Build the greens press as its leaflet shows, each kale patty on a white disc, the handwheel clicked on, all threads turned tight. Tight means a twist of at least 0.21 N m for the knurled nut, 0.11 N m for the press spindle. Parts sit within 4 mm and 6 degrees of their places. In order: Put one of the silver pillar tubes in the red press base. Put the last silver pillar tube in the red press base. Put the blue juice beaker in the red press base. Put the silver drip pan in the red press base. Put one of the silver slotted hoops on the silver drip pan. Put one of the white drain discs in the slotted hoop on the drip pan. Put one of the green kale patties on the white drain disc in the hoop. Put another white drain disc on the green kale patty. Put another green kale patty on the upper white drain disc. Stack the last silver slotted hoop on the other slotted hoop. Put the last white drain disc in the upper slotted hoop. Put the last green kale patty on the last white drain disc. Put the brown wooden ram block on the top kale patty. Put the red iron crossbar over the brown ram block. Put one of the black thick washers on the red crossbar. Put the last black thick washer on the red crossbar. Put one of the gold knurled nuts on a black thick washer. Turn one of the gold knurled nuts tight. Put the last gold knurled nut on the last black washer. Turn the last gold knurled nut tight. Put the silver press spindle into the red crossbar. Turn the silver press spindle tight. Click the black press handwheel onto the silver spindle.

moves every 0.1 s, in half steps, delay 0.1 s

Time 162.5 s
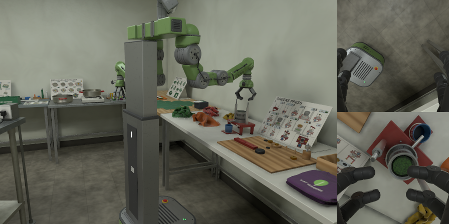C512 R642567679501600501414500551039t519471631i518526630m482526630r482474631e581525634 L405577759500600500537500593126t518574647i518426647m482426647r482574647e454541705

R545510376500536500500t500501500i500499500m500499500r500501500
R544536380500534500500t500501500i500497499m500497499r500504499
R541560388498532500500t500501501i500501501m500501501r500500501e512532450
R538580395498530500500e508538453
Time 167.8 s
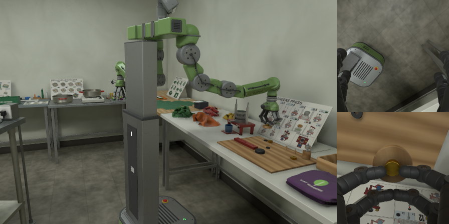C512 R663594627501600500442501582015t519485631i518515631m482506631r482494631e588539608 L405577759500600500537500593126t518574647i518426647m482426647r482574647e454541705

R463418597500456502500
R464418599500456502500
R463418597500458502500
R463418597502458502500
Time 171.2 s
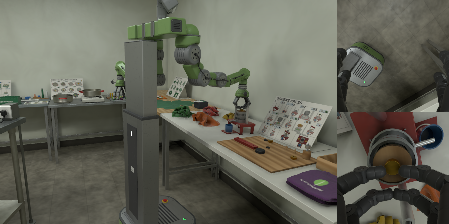C512 R638586693500600500400500497016t519484631i518516631m482507631r482493632e581528642 L405577759500600500537500593126t518574647i518426647m482426647r482574647e454541705

R495438474500496500500t500491500i500510499m500515499r500485499
R492426451500492500500t500488499i500514499m500519499r500481499
R486426421500486500500t500486503i500517506m500520501r500479501
R481438396500480500500t500490504m500515503r500485503
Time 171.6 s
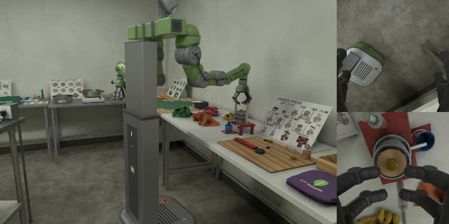C512 R637575689500600500400500495033t519475631i518524631m482519631r482481631e579526639 L405577759500600500537500593126t518574647i518426647m482426647r482574647e454541705

R479466376498478502500t500495502i500506503r500491502
R478496368498478502500i500499498
R480534371498480502500i500498497e453520425
R481562379498484502500
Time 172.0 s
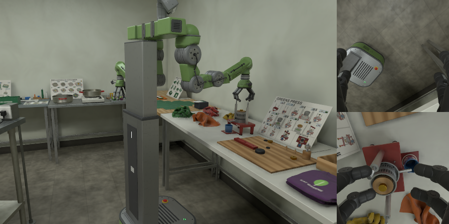C512 R633567666501600501402501480053t519466634i518535635m482533633r482467633e571526624 L405577759500600500537500593126t518574647i518426647m482426647r482574647e454541705

R482580389498486502500
R483588393498488500500
R481590396498488500500
R481590396498490500500
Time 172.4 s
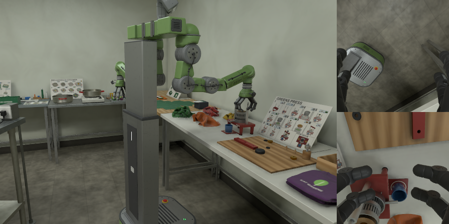C512 R630582643500600501405501470052t519466633i518534634m482534634r482466633e562535611 L405577759500600500537500593126t518574647i518426647m482426647r482574647e454541705

R481590394498492500500
R483588395498494500500
R484584403500494500500
R486576415
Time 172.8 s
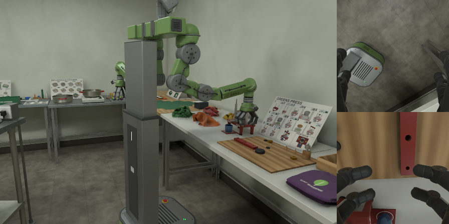C512 R627600621500600500407500464052t519466633i518534634m482534634r482466633e553545602 L405577759500600500537500593126t518574647i518426647m482426647r482574647e454541705

R488568437
R493560457498498500500
R497546476
R499530488
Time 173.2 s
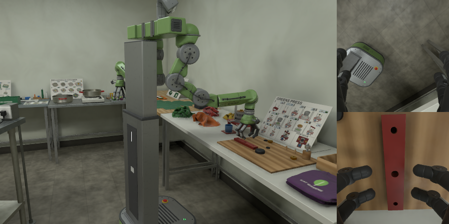C512 R625615608499600501407500462052t519466633i518534634m482534634r482466633e549550598 L405577759500600500537500593126t518574647i518426647m482426647r482574647e454541705

R499514494
hold
R500500500
hold
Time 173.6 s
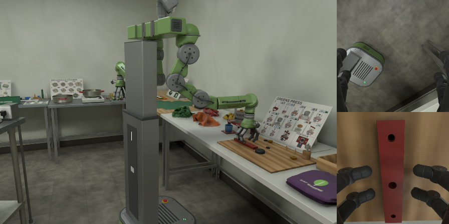C512 R624619606500600500408500462052t519466633i518534634m482534634r482466633e548551598 L405577759500600500537500593126t518574647i518426647m482426647r482574647e454541705

R500502500t500502497i500497497m500498497r500503497
R500516498t500505497i500495497m500496497r500505497
R500530500m500496498
R500528500i500496499m500496499r500504499
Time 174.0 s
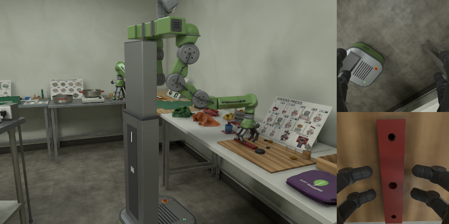C512 R625620606500600500408500462048t519468631i518532631m482532631r482469631e548552598 L405577759500600500537500593126t518574647i518426647m482426647r482574647e454541705

R500514498i500495500m500495500r500505500
R500504498t500501500i500495500m500495500
Rt500506500i500495500m500495500r500505500
Ri500495500m500495500r500505500
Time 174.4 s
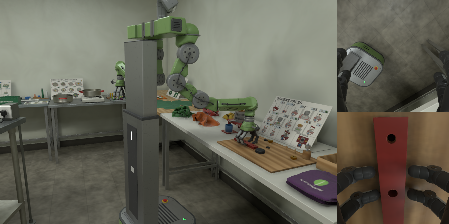C512 R625624606500600500408499462039t519471630i518526631m482527631r482474630e549553598 L405577759500600500537500593126t518574647i518426647m482426647r482574647e454541705

Ri500495500m500495500r500505500
Rt500502500i500499500m500495500r500499500
Rt500499499i500496498m500496498r500503498
Rt500503497i500490495m500491495r500510495
Rt500508496i500485492m500486492r500516492
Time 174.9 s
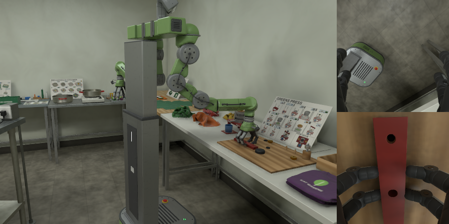C512 R624624606500600500408500462032t519476631i518523631m482523631r482475631e549553598 L405577759500600500537500593126t518574647i518426647m482426647r482574647e454541705

Ri500485493m500485493r500517493
Rt500508497
hold
R502498498
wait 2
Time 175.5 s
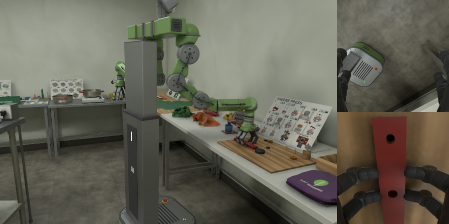C512 R625624606500600500408500462029t519477629i518521630m482522630r482477630e549553598 L405577759500600500537500593126t518574647i518426647m482426647r482574647e454541705

hold
R500486500
R500470504
R504446518
R508426533
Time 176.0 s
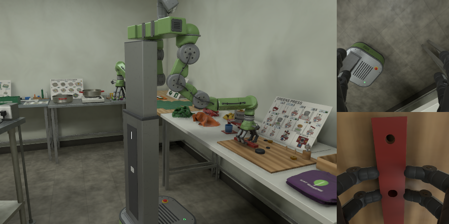C512 R625621607500600500408500462029t519477630i518521630m482521630r482477630e549553598 L406577759500600500537500593126t518574647i518426647m482426647r482574647e454541705

R511412559500498498500
R516406581
R518402595502498500500
R520398600
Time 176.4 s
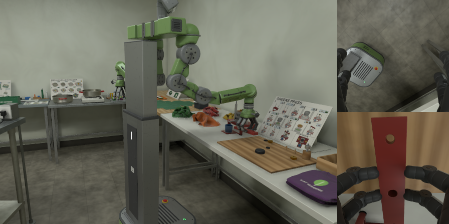C512 R627604620501600499408501461029t519477630i518521630m482521630r482477631e551548601 L405577759500600500537500593126t518574647i518426647m482426647r482574647e454541705

R518400601502500502500
R518398599
R518398597502502500500
R518400599502504500500
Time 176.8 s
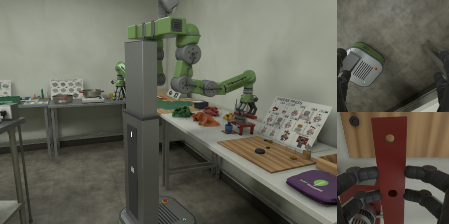C512 R631584641500600499408500461029t519477630i518521630m482521630r482477631e561538609 L406577759500600500537500593126t518574647i518426647m482426647r482574647e454541705

R519408603502506500500
R519422608502508500500
R520446612502508500500
R519470608502508500500e545460569
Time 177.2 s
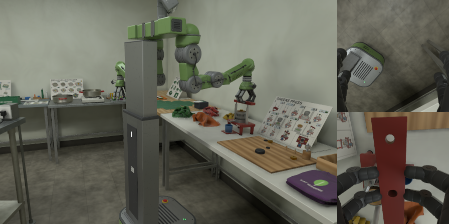C512 R635568663500600499406500465029t519477630i518521630m482521630r482477631e571526622 L405577759500600500537500593126t518574647i518426647m482426647r482574647e454541705

R517486593502508500500i500487495r500516492
R515492573502508500500
R510494549504506498500
R506496530504504498500
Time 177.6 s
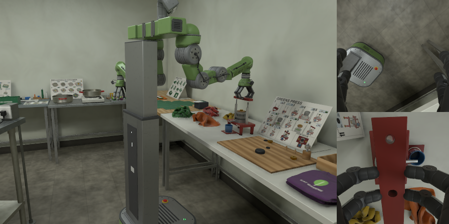C512 R638566682499600499404499471029t519477630i518521630m482521630r482477631e579519635 L406577759500600500537500593126t518574647i518426647m482426647r482574647e454541705

R503496510
R500494500
hold
hold
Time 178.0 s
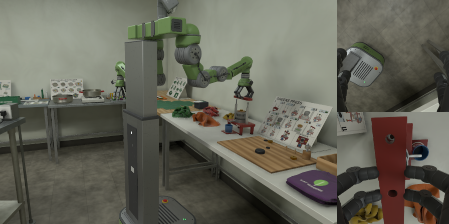C512 R639566685500600500404500472029t519477630i518521630m482521631r482477631e580519637 L405577759500600500537500593126t518574647i518426647m482426647r482574647e454541705

hold
hold
R498496496
R497496494
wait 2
